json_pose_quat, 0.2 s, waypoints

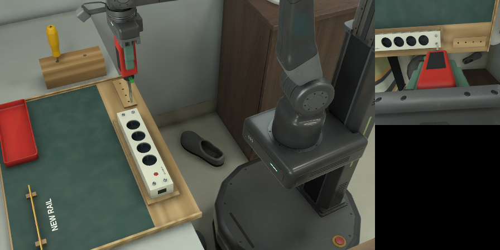R 517 -173 237, 0 0 -100, -5 -100 0, 42. Camera 789 701 910, -32 -63 -71, -89 45 0
{"arm": {"position": [0.517, -0.173, 0.237], "rotation": [0.001, 1.000, -0.023, 0.002], "gripper": 0.042}}

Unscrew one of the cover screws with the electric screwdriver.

{"arm": {"position": [0.518, -0.170, 0.223], "rotation": [0.001, 0.999, -0.036, 0.001], "gripper": 0.032}}
